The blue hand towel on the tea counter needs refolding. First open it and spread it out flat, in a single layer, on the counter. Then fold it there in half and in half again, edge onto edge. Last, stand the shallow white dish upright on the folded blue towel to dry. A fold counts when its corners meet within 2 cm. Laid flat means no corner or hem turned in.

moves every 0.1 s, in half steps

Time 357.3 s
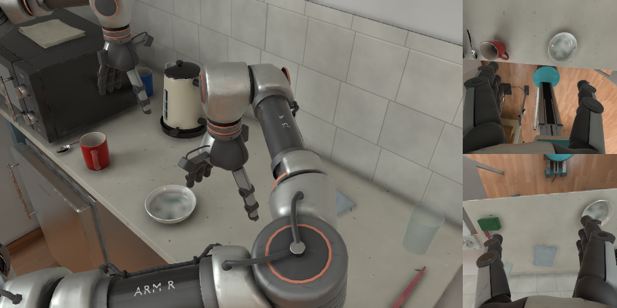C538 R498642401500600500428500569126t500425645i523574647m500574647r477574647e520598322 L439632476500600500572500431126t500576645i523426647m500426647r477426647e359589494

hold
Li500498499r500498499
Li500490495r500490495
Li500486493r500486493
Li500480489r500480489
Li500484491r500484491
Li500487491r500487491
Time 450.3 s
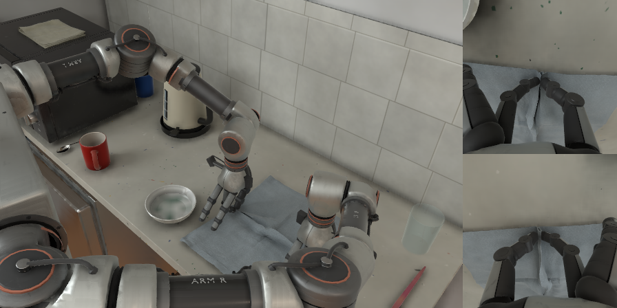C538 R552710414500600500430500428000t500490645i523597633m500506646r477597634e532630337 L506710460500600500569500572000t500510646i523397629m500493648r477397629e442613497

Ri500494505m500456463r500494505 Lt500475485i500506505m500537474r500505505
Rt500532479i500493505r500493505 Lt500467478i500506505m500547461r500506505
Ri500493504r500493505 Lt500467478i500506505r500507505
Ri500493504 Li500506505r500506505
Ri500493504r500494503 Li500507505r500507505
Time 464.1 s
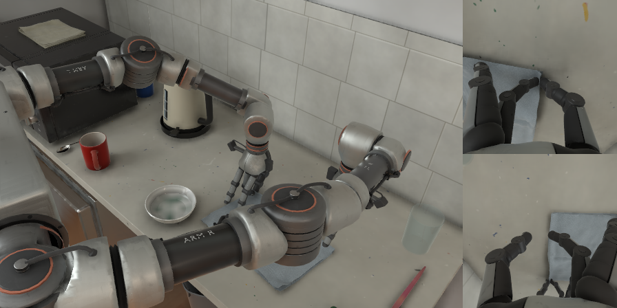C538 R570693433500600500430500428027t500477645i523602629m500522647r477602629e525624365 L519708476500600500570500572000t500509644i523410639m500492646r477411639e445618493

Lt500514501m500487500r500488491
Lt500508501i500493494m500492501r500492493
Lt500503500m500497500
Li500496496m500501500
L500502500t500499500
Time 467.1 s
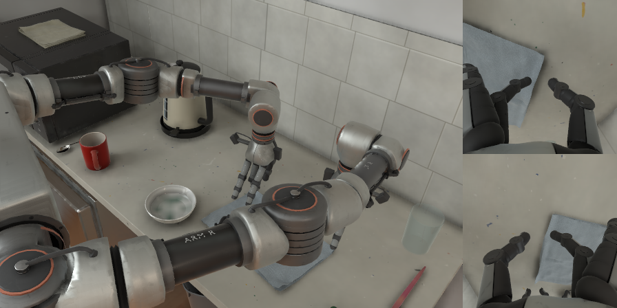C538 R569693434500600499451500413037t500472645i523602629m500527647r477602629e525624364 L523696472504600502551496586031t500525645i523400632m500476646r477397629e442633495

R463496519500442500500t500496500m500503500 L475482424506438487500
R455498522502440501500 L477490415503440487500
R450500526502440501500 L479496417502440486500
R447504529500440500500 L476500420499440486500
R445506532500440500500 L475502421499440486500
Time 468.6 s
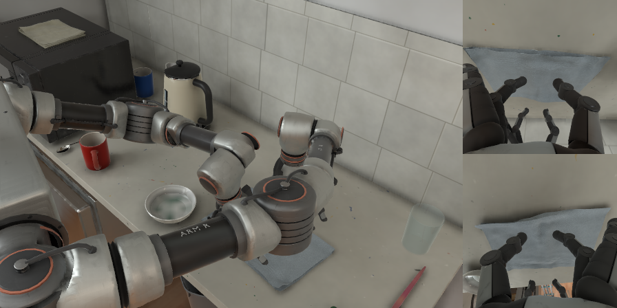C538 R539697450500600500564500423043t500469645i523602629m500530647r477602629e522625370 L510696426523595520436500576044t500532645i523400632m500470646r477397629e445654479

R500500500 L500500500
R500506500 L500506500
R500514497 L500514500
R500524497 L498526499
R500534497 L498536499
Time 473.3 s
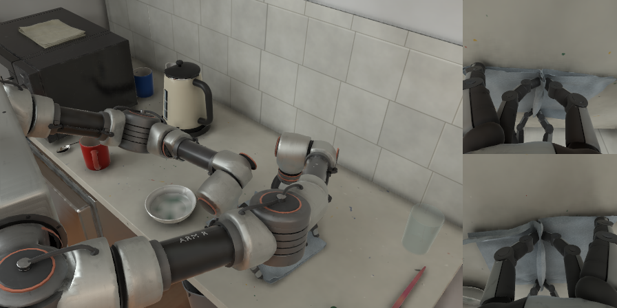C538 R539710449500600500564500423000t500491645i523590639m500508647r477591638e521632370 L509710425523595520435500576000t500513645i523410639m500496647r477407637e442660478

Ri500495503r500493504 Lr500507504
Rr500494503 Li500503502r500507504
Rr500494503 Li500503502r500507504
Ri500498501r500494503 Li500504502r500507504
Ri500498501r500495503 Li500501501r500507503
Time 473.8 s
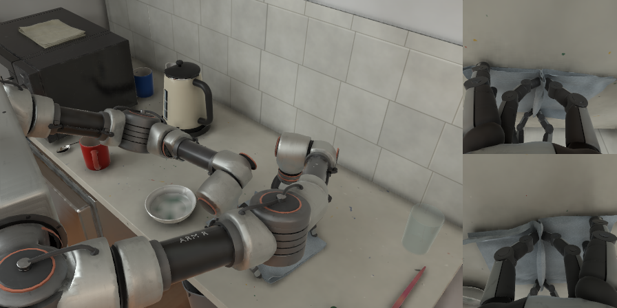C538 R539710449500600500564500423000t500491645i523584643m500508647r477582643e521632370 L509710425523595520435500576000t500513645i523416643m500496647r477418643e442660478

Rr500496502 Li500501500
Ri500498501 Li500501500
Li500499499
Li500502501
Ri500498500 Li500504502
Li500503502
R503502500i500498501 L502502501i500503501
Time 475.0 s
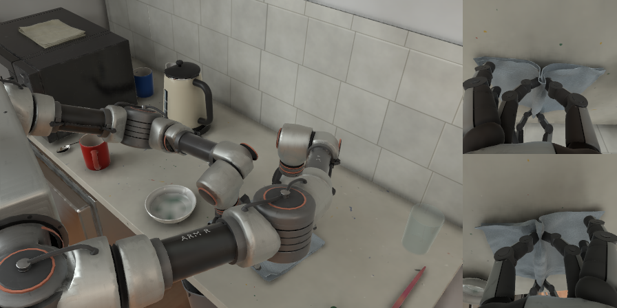C538 R539703449500600500564500423000t500491645i523577645m500508647r477578645e522629369 L509702425524595520436500576000t500513645i523422645m500496647r477423645e444657479

R500472500 L503472500t500483492i500505502m500526485r500503502
R502482501 L503482500i500502501r500501501
R500492500 Li500499500r500498499
L500498500r500498499
Lr500498499
hold
R500500500 L500500500
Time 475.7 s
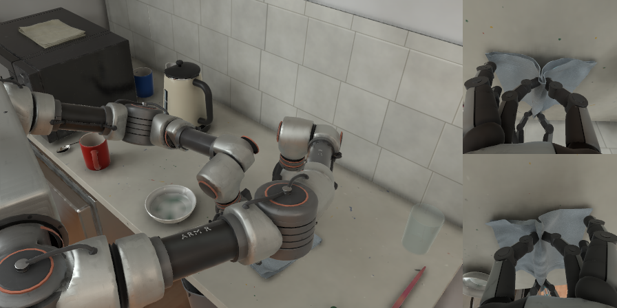C538 R539699449500600500564500423000t500491645i523577645m500508647r477578645e523626369 L510699425523595520435500576000t500513645i523423646m500496647r477424646e445655479

R497492495500502500500 L494492498500502500500
R495480488500506500500 L488480495500506500500r500499500
R491464477500512500500 L481464489500512500500
R484450466500518500500 L473452485500518500500i500500499
R477444452500526500500 L464444483500526500500t500481491m500528483
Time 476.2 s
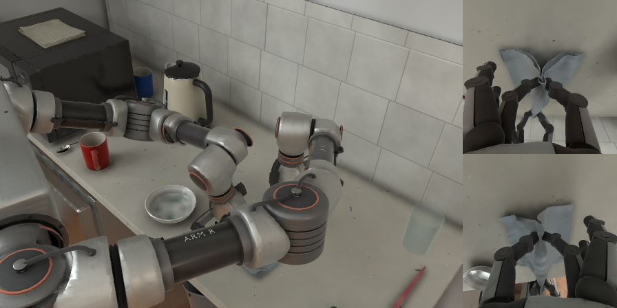C538 R536692444500600500557500418000t500491645i523577645m500508647r477578645e526621362 L506691423525595517443500582000t500513645i523423646m500495647r477422645e445652481

R475442443499536502500 L458442485502536501500t500477489i500499499m500533479
R471450432499546502500 L455452488502546501500t500474487m500537475
R471462423499552502500 L452462491500552500500t500472484m500540470
R469470419499558502500 L454470493499558502500t500469481m500544465
R464476415499562502500 L455478494500562503500t500467479m500546460
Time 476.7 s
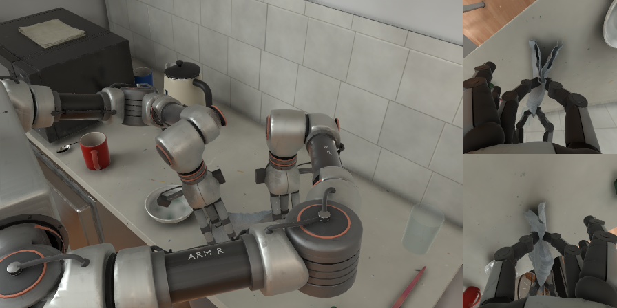C538 R529679425501600500516500401000t500491645i523577645m500508647r477578645e532613342 L493679420531595505484500599000t500513645i523422645m500495647r477422645e441647489

R459482416499564502500 L460484495499562502500
R456488416499562502500 L464488493500562500500
R452494418499560502500e501488428 L468492491500562500500
R449498421497560503500e498488431 L472496492500558503500
R451502428497554503500 L478502492500552503500
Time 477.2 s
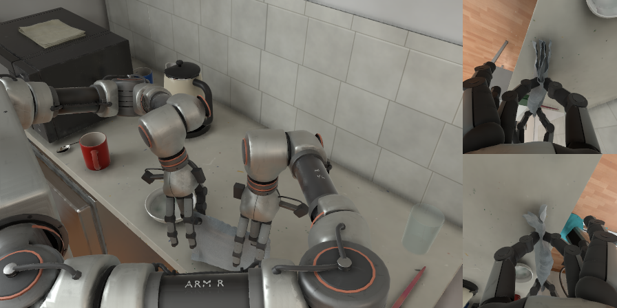C538 R516676402501600501458501409000t500491645i523577645m500508647r477578645e533609321 L483676417528595487542500591000t500512645i523422645m500495647r477422645e435645498

R456506437499548502500 L484506491500546500500
R475510461499538502500 L499512504500536500500t500469481i500501501m500545463
R499516492499526502500 L516516519499524502500t500474486i500503501m500539472r500502501
R526522525499514502500 L536520538499514502500t500479490i500505502m500532480r500504501
R548524551 L555522556500506500500t500484493i500503501m500527485r500503501
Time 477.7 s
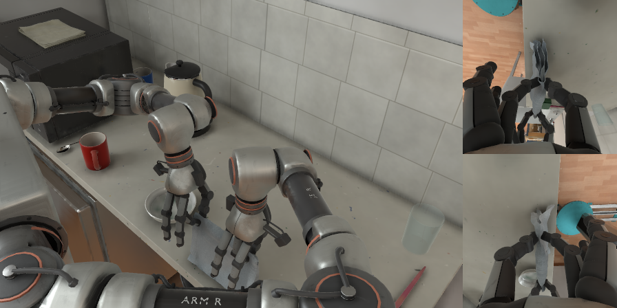C538 R512679395500600500432500426000t500491645i523577645m500508647r477578645e533611315 L485679420522595479567500574000t500512645i523425646m500495647r477424646e431647501

R559524563 L562524566t500482492i500500501m500529483r500501500
R562524566 L564526567i500498499r500498499
R562528566500500500500 L562530566t500478489i500498499m500533478
R562534563e499514560 L561534564t500475487i500498499m500537474r500498499
R559540560 L559540560t500472484m500541469
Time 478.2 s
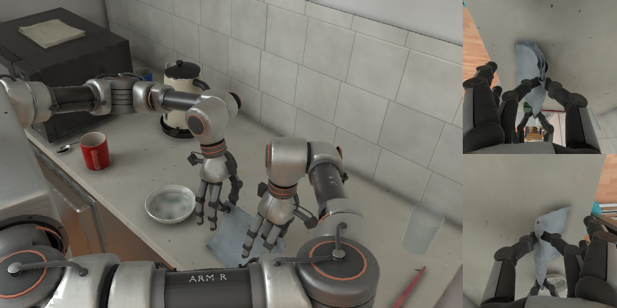C538 R529687412499600499432498427000t500491645i523577645m500508647r477578645e534616331 L502687439522595479568501573000t500512645i523424646m500495647r477424646e428648504

R556546558 L555544556t500470482m500544465
R551548551 L548546551t500467479m500547459r500499500
R547548547 L545546546
R542546543 L542546540
R539546541 L539546538m500547460
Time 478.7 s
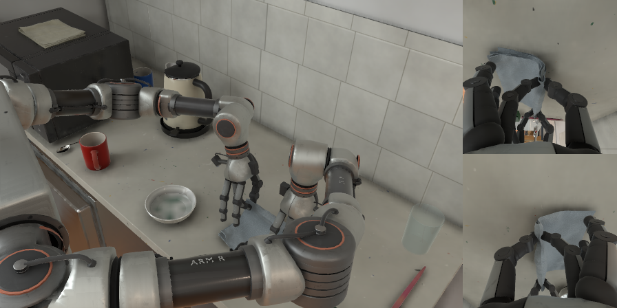C538 R543700427499600499432498427000t500491645i523577645m500508647r477578645e531624347 L516700453522595479568501573000t500512645i523422645m500495647r477422645e429651501

R534542537 L534540534
R530534530 L530534530
R522524521 L520524522
R512514513 L512514513t500470482m500544465
R505508507 L506506505t500474486i500502501m500539472r500502500
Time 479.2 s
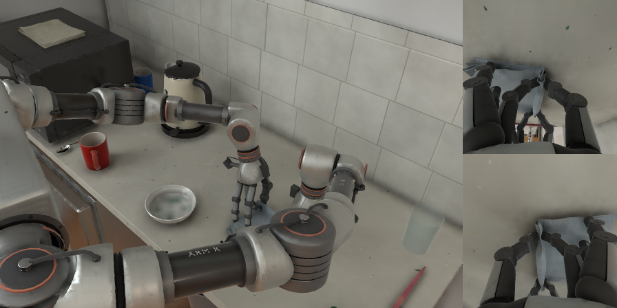C538 R550708434499600499432499427000t500491645i523577645m500508647r477578645e528630357 L523708460522595479568501573000t500512645i523422645m500495647r477422645e431653498

R502502501501500498500 Lt500480490i500504502m500532480r500504501
Lt500484493i500503501m500527485r500503501
R502500501 Li500501500r500499500
Li500499499
Lt500483492i500498499
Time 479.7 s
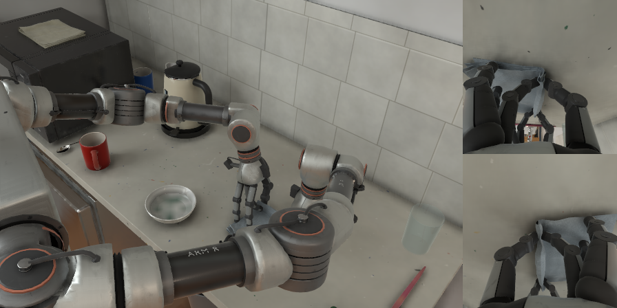C538 R550708434500600500432500427000t500491645i523577645m500508647r477578645e527630357 L523708460522595479568500574000t500513645i523424646m500495648r477424646e431653498

Li500498499
Rt500528483i500503499m500460470r500503498 Lt500486493i500495498m500522487r500496498
R500502500t500511493i500511494m500480487r500513493 L500502500t500496497i500488494m500506494r500486493
Rt500493499i500519489m500505498r500514492 Lt500507499i500479488m500489498r500486492
Rt500487500i500518489m500513500r500518489 Lt500510500i500482489m500484499r500482489
Rt500485501i500513491m500516501r500515490 Lt500512501i500487491m500482501r500487491
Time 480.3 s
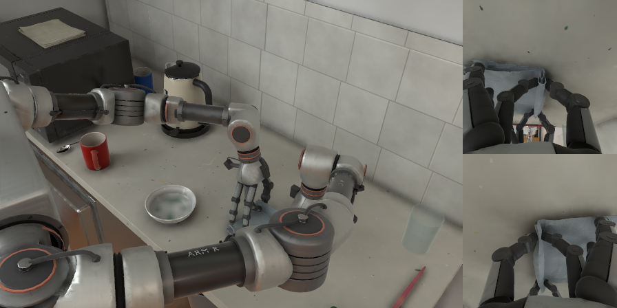C538 R550709434500600500432500427006t500487644i523593637m500510645r477591638e527630357 L523708460522595479568500574010t500516644i523406636m500489645r477410638e431653498

Ri500509493m500513502r500511491 Lt500507501i500491493m500489501r500488491
Rt500495501i500506495m500505501 Lm500496500
Rr500503497
Rm500499500r500502498 Lm500501500
Rt500501500 Lr500499499
R500502500
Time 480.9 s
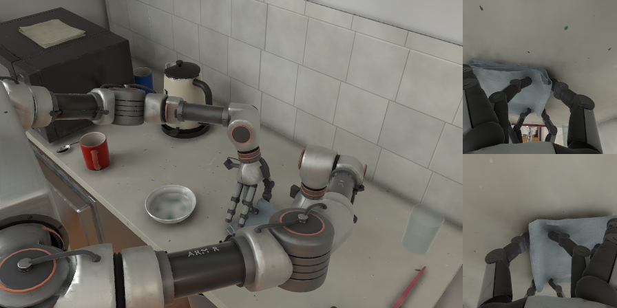C538 R550709434500600500432500427027t500477645i523602629m500521647r477598633e527630357 L523708460522595479568500574026t500523645i523397629m500479646r477398630e431653498

hold
Rr500502498 L500502500
hold
R502500501 L502502501
R505502504r500503498 L506500505
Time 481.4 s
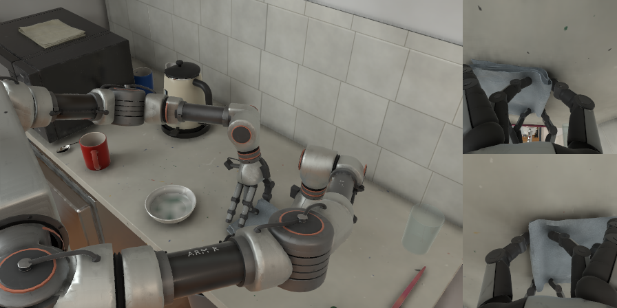C538 R551709435500600500432500427026t500477645i523602629m500521647r477596635e527630357 L523709460522595479568500573026t500523645i523397629m500479646r477397629e431653498

R509502511 L511500509
R516500516r500504497 L516500516
R520500520r500505496 L517500520
R520502520 L517502520
R514502517 L516502516
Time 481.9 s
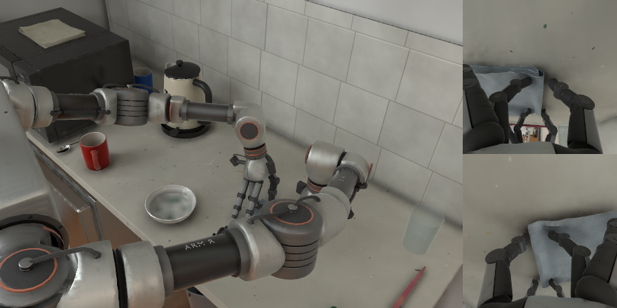C538 R555709439500600500432499427026t500477645i523602629m500521647r477602630e524632364 L528709465522595479568501573026t500523645i523397629m500479646r477397629e434652496

R509500511 L512500510
R506502505 L508502506
R503506503 L503506503
R500508503 L500506503
hold
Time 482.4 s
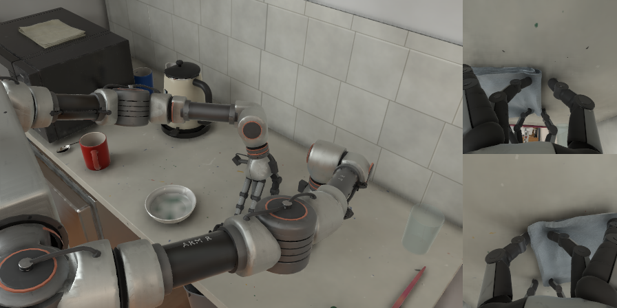C538 R556710440500600500432500427025t500477645i523602629m500520646r477603629e523633367 L529710466522595479568500573026t500523645i523397629m500479646r477397629e435652495

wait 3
Rm500502501
R500498500 L502498501
R500488500 L502488501m500500501
R500476497 L500474497
R498462493t500501500m500499500 L494462492502500501500t500499500
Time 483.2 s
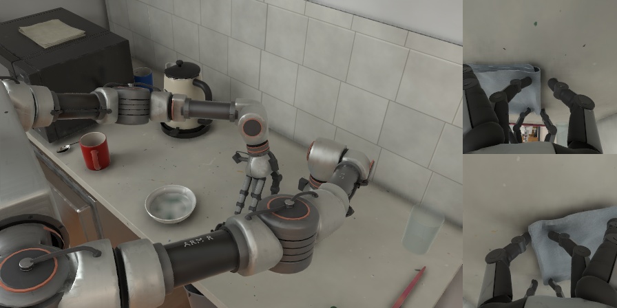C538 R556707440500600500432500427027t500477645i523602629m500522647r477603629e524631366 L529707466522595479568500574026t500523645i523397629m500479647r477397629e435650496

R490454481t500506500m500495500 L481456479505502504500t500495500m500506500
R479456469m500494500 L470456464508502506500
R470466454500502500500 L460464448509500511500t500495500m500507499
R464478441t500502499m500498499 L448476435511500515500m500502499
R460486432t500514494i500497503m500479491r500497502 L438484427514502517500t500492497i500501501m500512495r500502502
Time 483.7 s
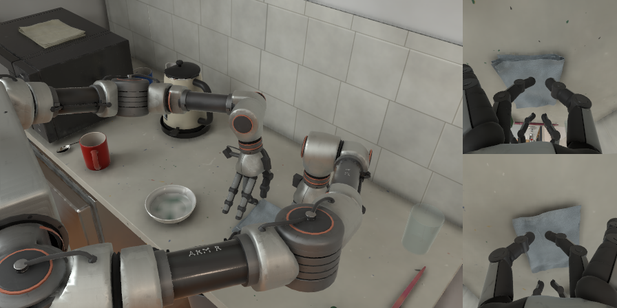C538 R550697430501600500431501427016t500482645i523602629m500516647r477603629e530623351 L519697455515598486568499573015t500518645i523397629m500485647r477397629e435645498

R457492430t500502500i500501500m500497500r500499500 L437492423514502517500t500497500i500500499m500501500r500500499
R459496437499502502500t500509497i500498502m500487495r500498502 L440496429514502517500t500494498i500501501m500509497r500501501
R465498445t500496502i500501499m500508504r500502498 L448500438513502516500t500489495i500504503m500516493r500504503
R474502457i500501499 L462502452508502512500t500501501i500497497m500497502r500497497
R482504472t500496502 L475502468506500508500i500498498m500492503r500497497
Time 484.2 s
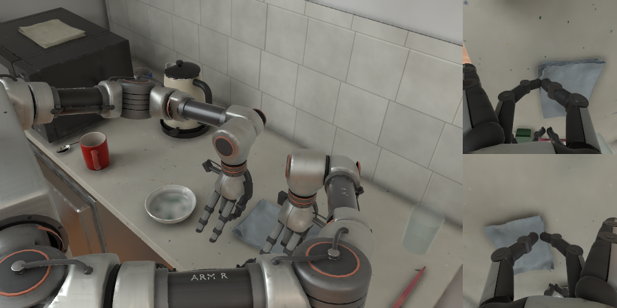C538 R540696415501600500431501428001t500488643i523600632m500507644r477602630e533621333 L505696438503600498569499572000t500510642i523401632m500496642r477401633e440644493

R490502487r500503497 L486502483r500496496
Rr500504496 L494502495500500503500i500499499r500496496
Rr500504496
Rr500504496 L500500500r500496496
Rr500504496
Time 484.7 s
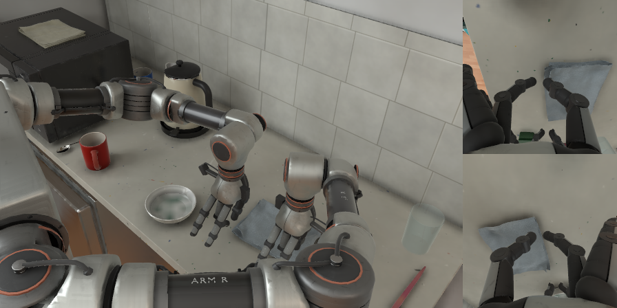C538 R538696412500600500431500428010t500485645i523601631m500513647r477599632e534621331 L502696435500600500569500572010t500515645i523398629m500487646r477401633e441644491

Ri500502498r500504496
R501500498502502501500
R504504495506502505500 Lr500496496
R509508492512504510500
R517512486520508517500r500504496
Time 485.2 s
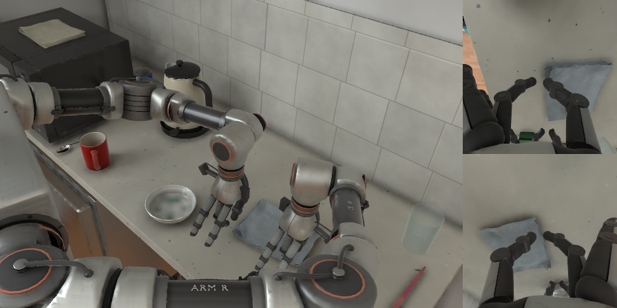C538 R540697411495600506429501430010t500485645i523601631m500513647r477599633e534623328 L502696435500600500569500572010t500515645i523398629m500486646r477402633e441644491

R524516481528510523500i500503497
R531520476535512530500e489542423 Lr500496496
R533522473540514533500r500504496
R530522473537512531500
R525520479531510526500
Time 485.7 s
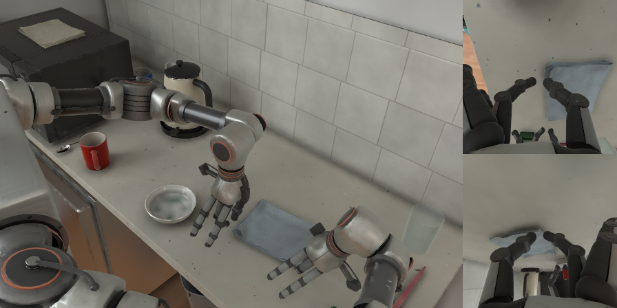C538 R547702405470587539421500439010t500485645i523601631m500513647r477598633e530635310 L502696435500600500569500572010t500515645i523398629m500486646r477402633e441644491

R517514486521508518500r500504496 Lr500496496
R512508492514506512500
hold
hold
Rr500504496 Lr500496496
hold
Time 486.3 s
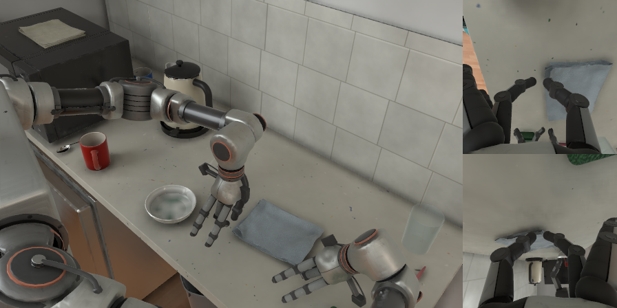C538 R549704404466581547419500441010t500485645i523601631m500513647r477598633e528641306 L502696435500600500569500572010t500515645i523398629m500486646r477403634e441644491

R500502500500498500500
R500502503498494499500 L500504506500498500500
R504504508497490495500r500504496 L501510514500496500500
R507506514494480492500 L504516527500494500500r500496497
R507510519489474491500 L504520535500492500500
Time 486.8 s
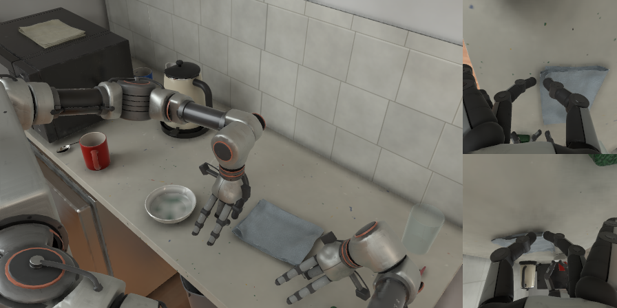C538 R550705406464584540427501432010t500485645i523601631m500513647r477598634e529640311 L503698439500600500567500575010t500515645i523398629m500486646r477402633e440644493

R509514523486470488500 L506526539500490500500
R508512525488468487500 L506530539500488500500r500496496
R505510522491476489500r500504496 L507530532500490500500
R502510520494484492500 L506530524500494500500r500496497
R498508514495492496500 L507528514
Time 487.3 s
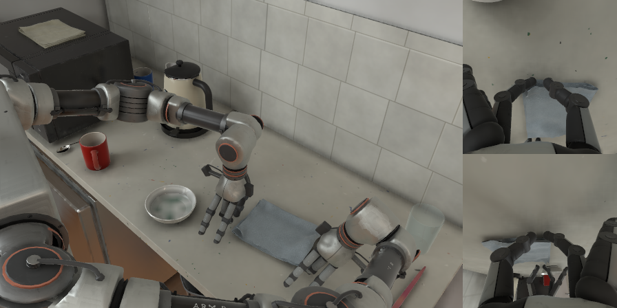C538 R552708411465590525443500418010t500485645i523601631m500513647r477597634e531639326 L504706448499600500560500580010t500515645i523398629m500486646r477401632e436647495

R494506510498496499500 L506524508
R496506507 L504516501r500499499
R498504506r500504497 L503510500
R495500506
R491500508 L500502500
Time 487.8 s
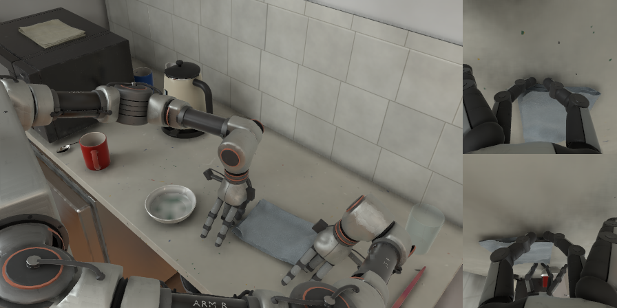C538 R550709414465591524444500417010t500485645i523601631m500513647r477599633e531639329 L505710449500600500560500580010t500515645i523398629m500486646r477398629e436649494

R491500508r500504496
R491500508
R489500509r500504497
R489500509
R492500509 Lt500501500
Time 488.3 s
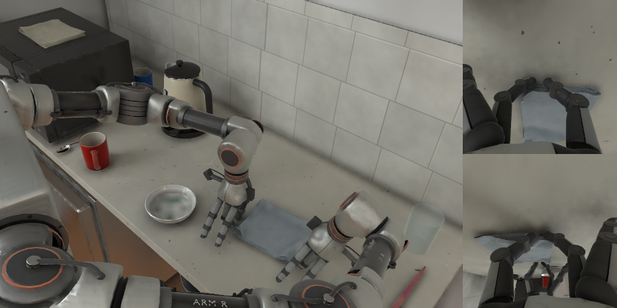C538 R548709416465591524444500417010t500485645i523601631m500513647r477601630e531639330 L505710449500600500560500580010t500515645i523398629m500486646r477398629e436649494

R494500508
R496500505
hold
hold
L500498500
R500496500 L500494500497500497500
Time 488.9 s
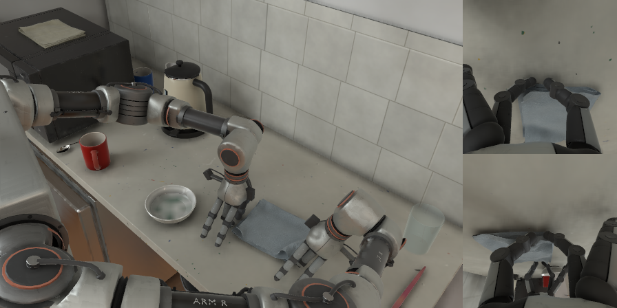C538 R547709417465591524444500417010t500485645i523601631m500513647r477603629e531639331 L505710449500600500560500580011t500515645i523398629m500486646r477398629e436649494

R500488500 L503488500495500493500
R500480500497500497500 L504482498493500489500
R499476502497500495500 L509476495492500488500
R493476505493500489500 L518478491492500491500
R491482508489500485500 L526484485494500492500
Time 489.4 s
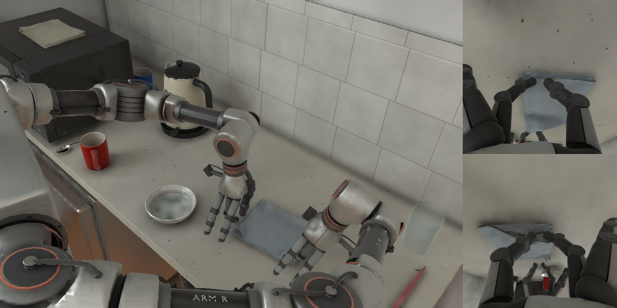C538 R546704418471593520444500417010t500485645i523601631m500513647r477603629e532635330 L509704447509599493560500580011t500515645i523398629m500486646r477398629e434649497

R490490512485500480500 L532492480495500493500
R488498514484500476500 L534500479
R491506511485500480500 L530506480
R491512508490500487500 L524508484
R495518503494500492500 L517512489
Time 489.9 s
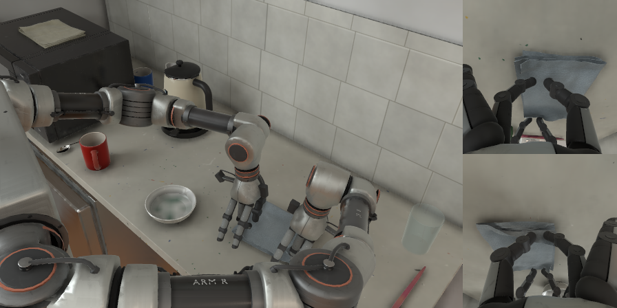C538 R544705420487599508444500417010t500485645i523601631m500513647r477603629e532630336 L517705442511599492560500580011t500515645i523398629m500486646r477398629e439648491

R499522502497500495500 L509516492
R499524502 L504516495
R499520502 L503512497
R500514500 L503508497
R500512500 L503506497
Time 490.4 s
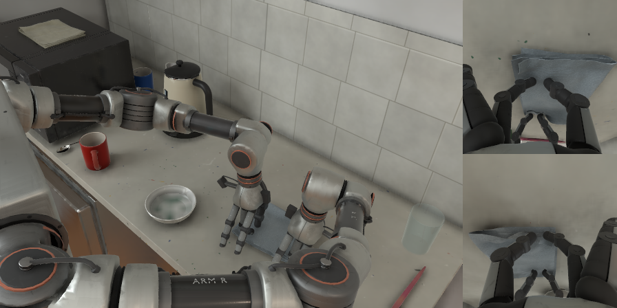C538 R544709420489599508444500417010t500485645i523601631m500513646r477603629e532631338 L518709441511599492560500580011t500515645i523398629m500486646r477398629e440650489

L500502500
L496500502
Rt500499501 L490502502
Rm500501501 L485502503
Rt500498501 L479500503
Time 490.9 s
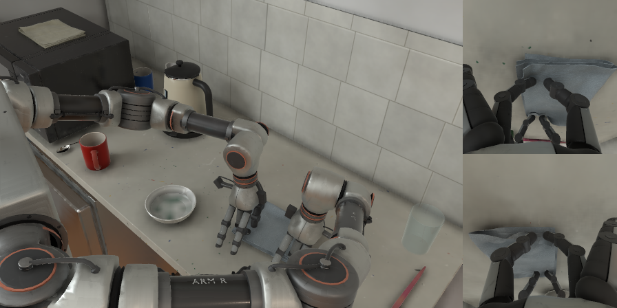C538 R544709420489599508444500417009t500486645i523601631m500513646r477603629e532631338 L515709441511599492560500580011t500515645i523398629m500486646r477398629e439651490

L477502502
Rm500502501 L480502502
L483502501
Rt500498501 L487502503
L493502502
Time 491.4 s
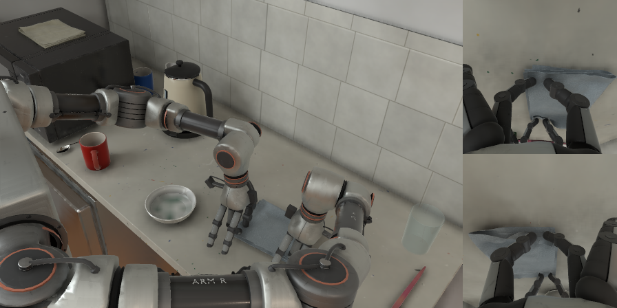C538 R544709420489599508444500417010t500486645i523601631m500513646r477603629e532631338 L510709441511599492560500580011t500515645i523398629m500486646r477398629e435651494

L497504500
Rt500497501 L500508500
L500506503
L499504507
Rm500503501 L497504510
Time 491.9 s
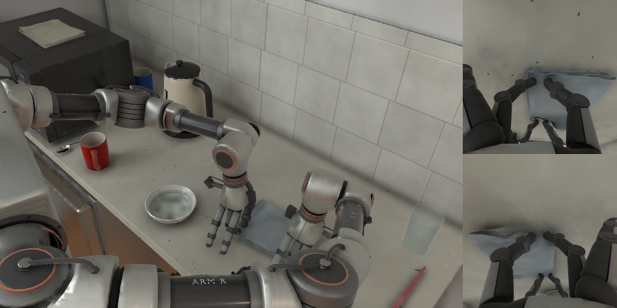C538 R544709420489599508444500417010t500485645i523601631m500513646r477603629e532631338 L509709442511599492560500580011t500515645i523398629m500487646r477398629e435652494

L497504510m500499501
Rt500497502 L498504512
Rm500503502 L498504512
hold
Lt500500501m500500501
R501510498
Rt500497501
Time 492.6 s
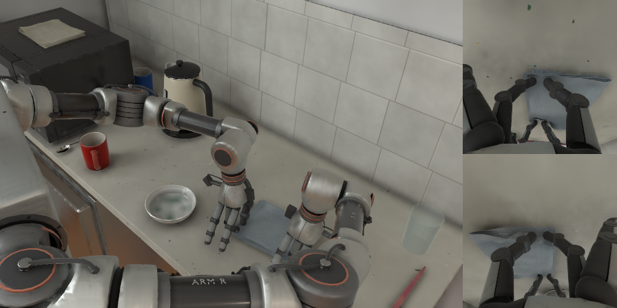C538 R544709420489599508444500417010t500485645i523601631m500513647r477603629e532631338 L508709443511599491560500580011t500515645i523398629m500487647r477398629e434652496

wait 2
Rm500504501 L500500503
L499492502
L500480497502500501500
Rt500496501 L496468492502502504500t500500499
L490462484505506507500m500500499
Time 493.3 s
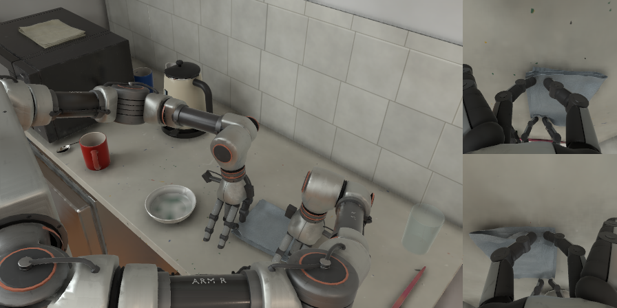C538 R544709420489599508444500417010t500485645i523601631m500513646r477603629e532631338 L508705443510599492561500579011t500515645i523398629m500486647r477398629e435650496

L485460477508510509500
L482468475509512511500
L482474475509512511500
L484482479505510509500
L490490487503506505500
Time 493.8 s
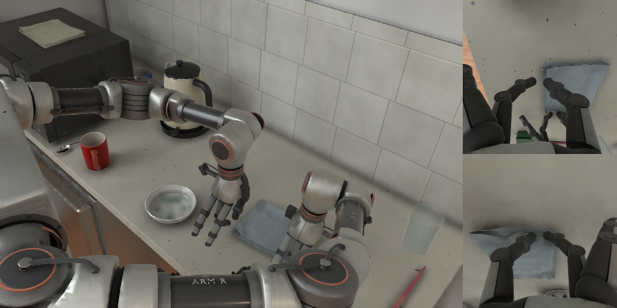C538 R544709420489599508444500417010t500485645i523601631m500513646r477603629e532631338 L502696436501600499569500573011t500515645i523398629m500486646r477398629e440644493

Rm500504502 L497496495
L500500500500500503500
hold
Rt500496502
hold
hold
